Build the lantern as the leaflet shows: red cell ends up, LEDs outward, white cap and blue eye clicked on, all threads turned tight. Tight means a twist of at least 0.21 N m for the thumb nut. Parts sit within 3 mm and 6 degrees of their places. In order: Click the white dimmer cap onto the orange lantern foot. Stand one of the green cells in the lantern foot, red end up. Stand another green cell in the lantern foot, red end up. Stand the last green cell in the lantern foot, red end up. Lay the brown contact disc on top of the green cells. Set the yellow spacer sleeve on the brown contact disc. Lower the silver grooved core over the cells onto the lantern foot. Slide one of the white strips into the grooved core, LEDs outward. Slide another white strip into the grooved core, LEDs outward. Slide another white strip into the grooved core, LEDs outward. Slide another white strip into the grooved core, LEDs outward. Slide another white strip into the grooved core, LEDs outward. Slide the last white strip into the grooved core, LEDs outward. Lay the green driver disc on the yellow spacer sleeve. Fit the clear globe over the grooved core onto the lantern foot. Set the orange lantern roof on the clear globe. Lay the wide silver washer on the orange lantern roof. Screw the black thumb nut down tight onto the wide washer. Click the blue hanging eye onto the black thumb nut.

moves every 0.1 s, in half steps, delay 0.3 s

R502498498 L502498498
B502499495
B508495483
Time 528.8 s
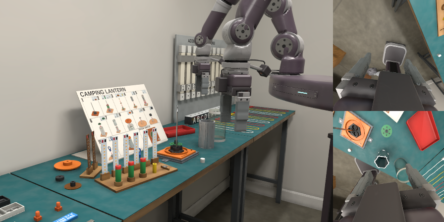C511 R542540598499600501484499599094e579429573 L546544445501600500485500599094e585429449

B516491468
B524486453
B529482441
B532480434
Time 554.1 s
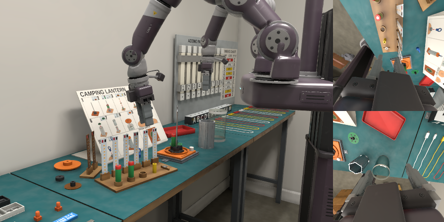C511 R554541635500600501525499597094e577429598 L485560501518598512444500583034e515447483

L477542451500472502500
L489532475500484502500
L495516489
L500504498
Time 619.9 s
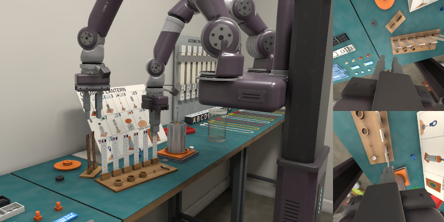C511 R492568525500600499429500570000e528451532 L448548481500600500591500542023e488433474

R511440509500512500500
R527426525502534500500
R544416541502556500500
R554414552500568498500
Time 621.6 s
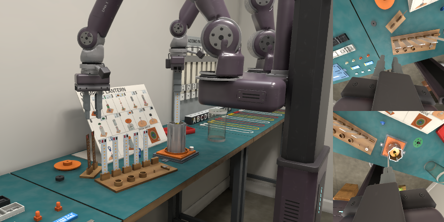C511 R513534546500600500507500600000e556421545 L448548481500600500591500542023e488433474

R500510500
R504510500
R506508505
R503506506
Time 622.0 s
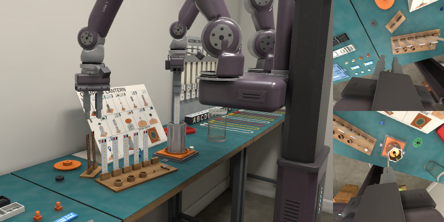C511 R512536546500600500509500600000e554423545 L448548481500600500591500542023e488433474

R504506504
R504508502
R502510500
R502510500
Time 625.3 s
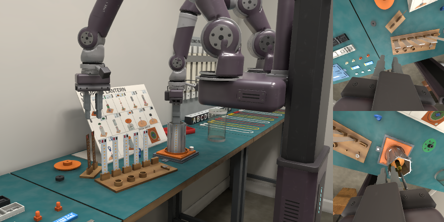C511 R513563547500600500509500600014e538440546 L449548482500600500592500540023e488432475

R504416502 L561498565500562500500
R510420517 L557498563500566500500
R518430540 L559498563500568500500
R530460570 L557500563502566500500
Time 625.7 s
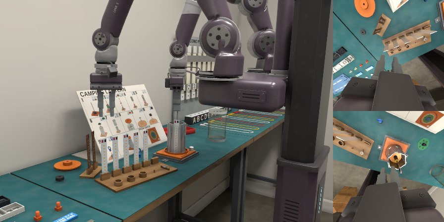C511 R513548547499600500509500600014e548428545 L460548493500600500600500509023e494430482

R543488599 L561502565502568498500
R552506613 L559508565500562498500
R551514614 L558514561500552500500
R552518613500500498500 L543520545502538500500
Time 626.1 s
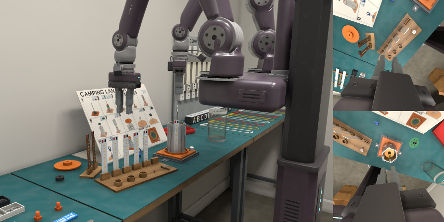C511 R517536558499600500509500600014e558422552 L472548506499600500591500459023e501429491

R550518610 L525522525502522498500
R550520612 L513516510502510498500
R550522610
R549526604
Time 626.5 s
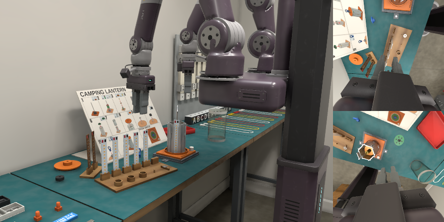C511 R528539583500600499509501600014e561424566 L482552518499600500572500431023e504431498

R544530593502500500500 L502498498500500500500
R531532566
R518530536
R508520515
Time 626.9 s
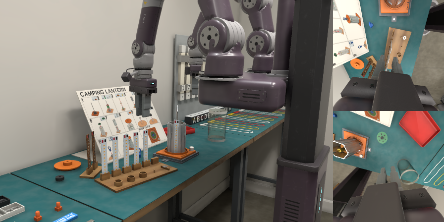C511 R538544606500600499509501600014e563429580 L483553518500600500570500429023e504432499

hold
L500498498
hold
hold
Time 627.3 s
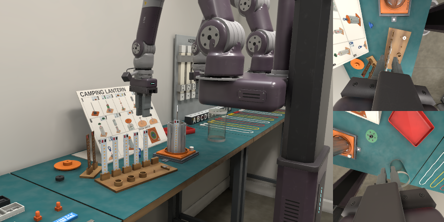C511 R541550614500600499509501600014e563433585 L483553519500600500570500429023e504432499

hold
L500500498
R498498496 L498500496
hold
hold
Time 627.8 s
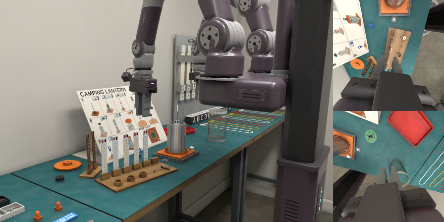C511 R541550614500600500509500600014e563433585 L483553519500600500570500429023e504432499

hold
L508514497
L517530496500502500500
L517550496
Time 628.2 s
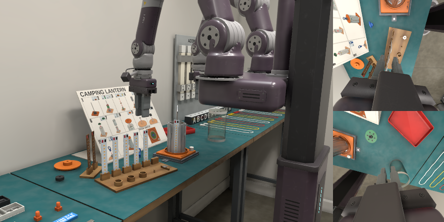C511 R541550613500600500509500600014e563433585 L483553518500600500570500429023e503432499

L516564498
L510558497
L504540496
L502520498
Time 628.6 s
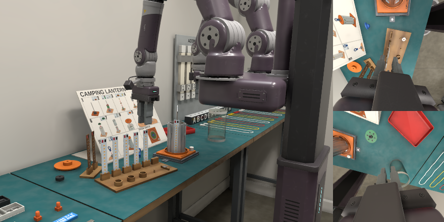C511 R541550613500600500509500600014e563433585 L486564518500600500570500428023e500439504

hold
hold
hold
L500498498500502500477
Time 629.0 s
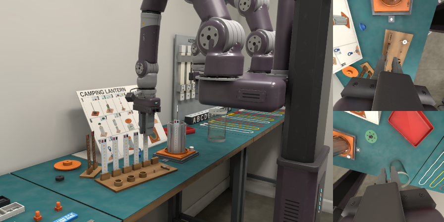C511 R541550613500600500509500600014e563433584 L487570518500600500570500428023e498444506

hold
hold
hold
L500496498
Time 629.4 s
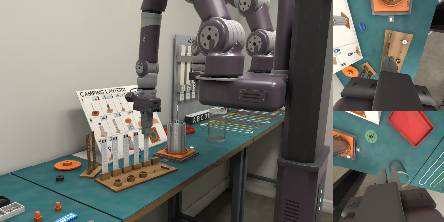C511 R541550613500600500509500600014e563433585 L487569518500600500569500428000e498444506

L500484498
L502470498
L504456498500496500500
L512448501500492500500
L540440506500480500500
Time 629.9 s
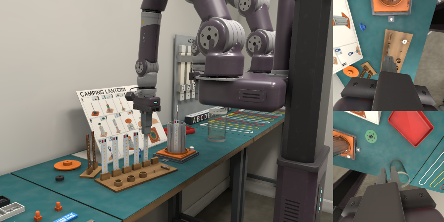C511 R541550613500600500509500600014e563433585 L487567518500600500569500428000e499441505

L569436512500466500500
L593436516500454500500
L602438524500442500500
L597442535500434498500
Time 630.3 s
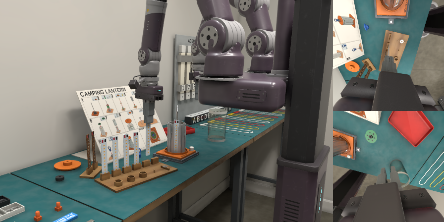C511 R541550613500600500509500600014e563433585 L492556519500600500577500436000e510430501

L585444548502430496500
L567444566502430496500
L551444582500430496500
L533448596500436496500
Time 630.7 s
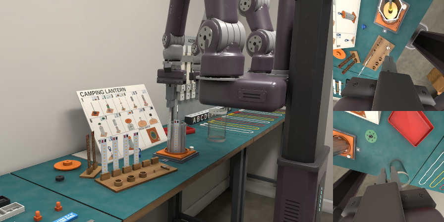C511 R541550613500600500509500600014e563433585 L512543525498600500597502475000e527421497

L523456603502444498500
L515476598502456498500
L509500582502468498500
L505522547502482498500
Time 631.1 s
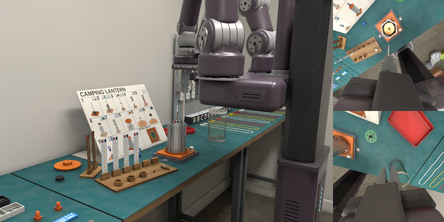C511 R541550613500600500509500600014e563433585 L522531544499600500597501524000e532420501

L502530514
L500520500502500500500
hold
hold
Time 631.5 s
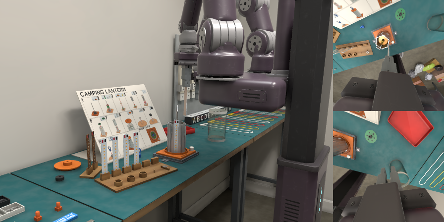C511 R541550614500600500509500600014e563433584 L524532558500600500590500543000e532425510

hold
L500500498
L500504498
L500508498
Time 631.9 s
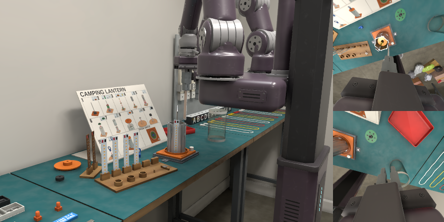C511 R541550614500600500509500600014e563433585 L524534558500600500591500542000e532426511

L500510498
L500510498
L500510498
L498508496
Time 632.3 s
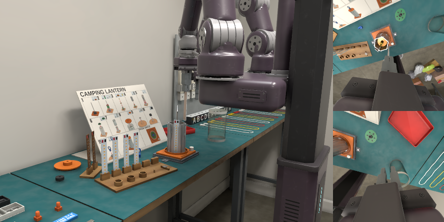C511 R541550614500600500509500600014e563433585 L524536558500600500591500542000e531427512

L495506493
L497506494
L500508496
L500510498
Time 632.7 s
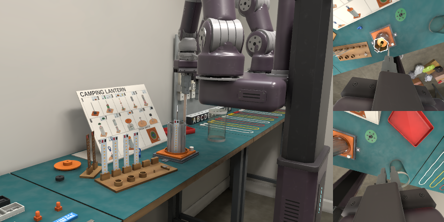C511 R541550614500600500509500600014e563433585 L523538558500600500591500542000e531428513

L500508498
hold
L502500496
hold
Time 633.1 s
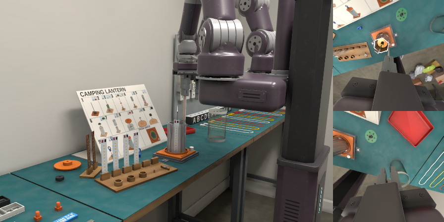C511 R541550614500600500509500600014e563433585 L523540558500600500591500542000e531429514

hold
hold
L500502498
L500514498
L500532498
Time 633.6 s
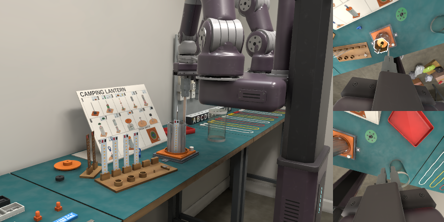C511 R541550614500600500509500600014e563433585 L523540558500600500591500542000e531429514

L500556498500498500500
L500578498
L500582498
L500576498
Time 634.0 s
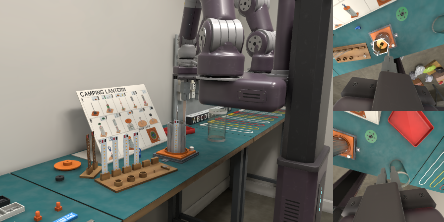C511 R541550614500600500509500600014e563433585 L523548558500600500590501543000e530433518

L500554498502498500500
L500534498
L502516496
hold
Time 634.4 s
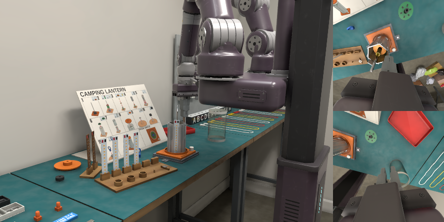C511 R541550614500600500509500600014e563433584 L523564558500600499590501544000e528444526

L500500498
hold
L500500498500500498522
hold
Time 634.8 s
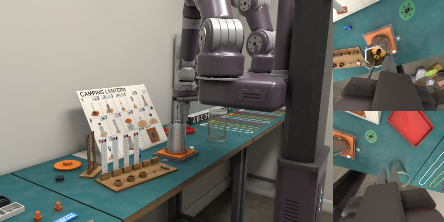C511 R541550613500600500509500600014e563433585 L523566558499600500590501544000e528446527

hold
hold
L500494498
L500482498
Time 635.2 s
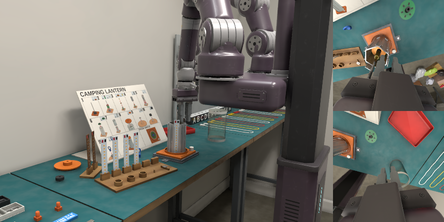C511 R541550614500600500509500600014e563433585 L523566558500600500590500544022e528446527

L500466498
L500444496
L502426496
L502418496
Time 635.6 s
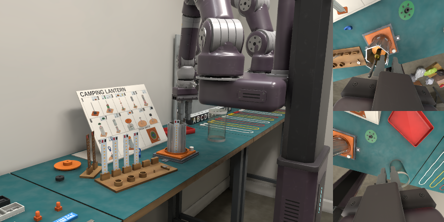C511 R541550614500600500509500600014e563433584 L523562558500600500590500544022e528443526

L499416494500502502500
L488420485500506502500
L473432469498516500500
L450466442498534500500
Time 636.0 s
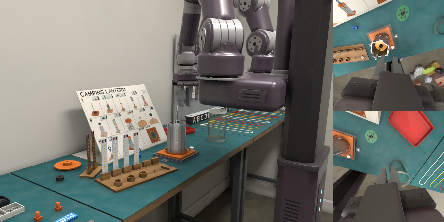C511 R541550614500600500509500600014e563433585 L523546558500600501590500543022e530432517

L429496419498550500500
L422516411498560500500
L423522413498566502500
L425524413500570502500
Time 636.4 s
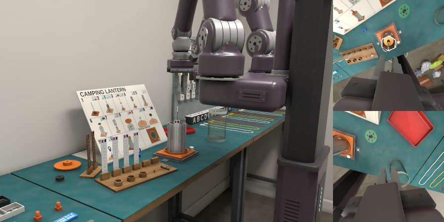C511 R541550614500600499509501600014e563433585 L513538547500600501598500521022e526425506

L425524415500570502500
L423526413498568504500
L423530413498566504500
L431536418498558502500
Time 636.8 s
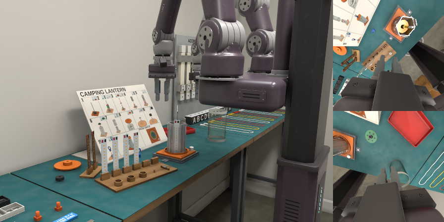C511 R541550614500600500509500600014e563433585 L496543530501600501596499471022e516425500

L440538429498546502500
L459536451498528502500
L479530473500516502500
L493516489500508504500
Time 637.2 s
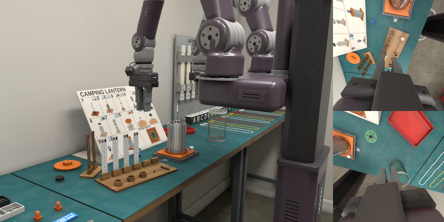C511 R541550613500600500509500600014e563433585 L481550514501600501575500434022e504429494

hold
hold
hold
L500514496
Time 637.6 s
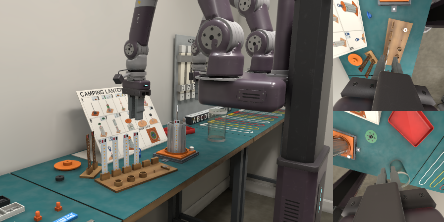C511 R541550613500600500509500600014e563433584 L478554510500600500570500429022e500432494

L502532496
L504550498
L502560498500502500500
L502552498
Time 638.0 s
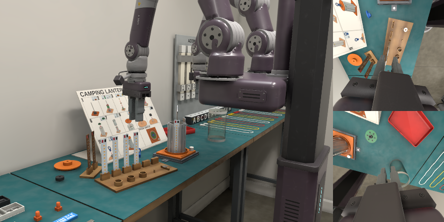C511 R541550613500600500509500600014e563433585 L478558510500600500570500429022e498435495

L502536498
L502518498
hold
hold
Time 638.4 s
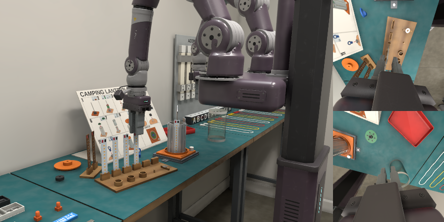C511 R541550613500600500509500600014e563433584 L479569510500600500570500428022e493444499

hold
L500498498500500500478
hold
hold
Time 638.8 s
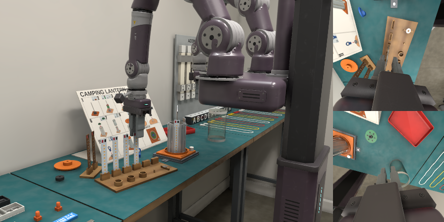C511 R541550613500600500509500600014e563433584 L479570510500600500570500428022e492444500

hold
L502496498
L502482498
L502466500
L504454502
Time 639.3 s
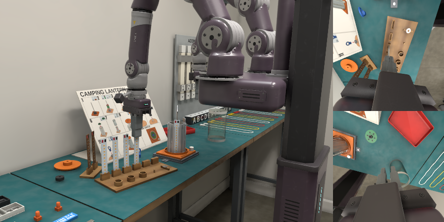C511 R541550613500600500509500600014e563433584 L479569510500600500570500428000e492444499

L511444507500498500500
L533432526500496500500
L555426546500494500500
L571426562500492498500
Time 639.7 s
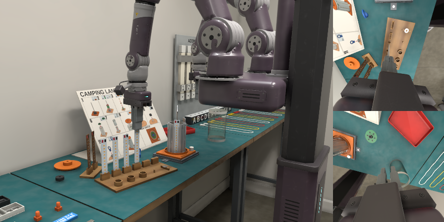C511 R541550613500600500509500600014e563433585 L480560511500600500570500429000e498436497

L581430571500490498500
L582430574500488498500
L584432574502488498500
L584438574502488498500
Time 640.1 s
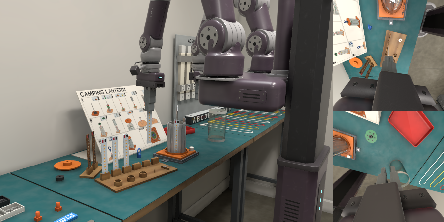C511 R541550613500600500509500600014e563433585 L494544523499600500574500433000e514425498

L586448576500488496500
L584470574500490496500
L575494567
L550516542502496498500
